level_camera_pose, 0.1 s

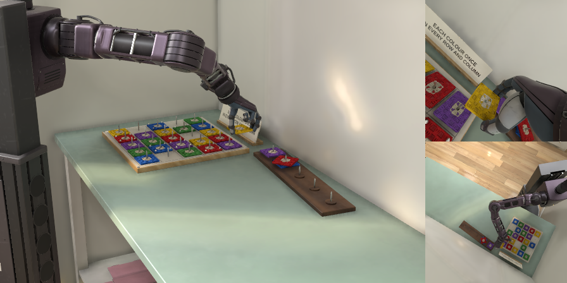R 80 636 1857, 0 100 0, 89 0 46, 55, tips 13 6 104, 20 73 105, 5 74 105, -9 35 50, -18 34 45. Base. Camera 717, 0 34 94, 100 1 0
R520659714500600500589500546055t500500500i500500500m500500500r500500500l500500500 B500500500

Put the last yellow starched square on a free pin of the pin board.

R516659716500600500579500561040t500506500i500497500m500497500
